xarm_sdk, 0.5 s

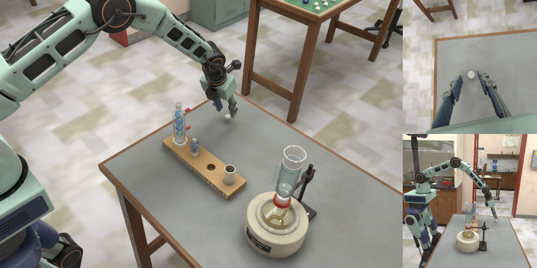R 733 -45 62, 37 7 -93, 18 -98 0, 46. Camera 27 -644 837, 50 51 -70, 72 -70 0
arm.set_servo_cartesian([733.0, -44.9, 61.5, -180.0, -22.1, 10.2])
arm.set_gripper_position(281)

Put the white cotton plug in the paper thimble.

arm.set_servo_cartesian([734.8, -45.8, 56.4, -180.0, -22.4, 10.2])
